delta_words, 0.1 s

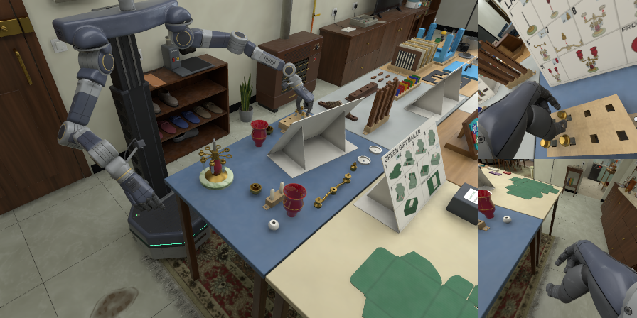R -274 764 721, 32 91 25, 60 1 -80, 24, tips 15 19 124, 15 74 125, 7 44 74, -10 40 66, -21 39 59. L 342 837 1441, 0 100 0, -84 0 54, 12, tips 15 -28 124, 15 -66 126, 6 -43 74, -10 -40 66, -22 -40 59. Base. Camera 917, 0 63 78, 100 0 0

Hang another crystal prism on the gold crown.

R right 0 tipaway 0 close 1t500500500i500501500m500500500r500500499l500500500 L left 1 near 1 tipaway 0 close 8t500496500i501507500m500500500r500500499l500500500 B500500500
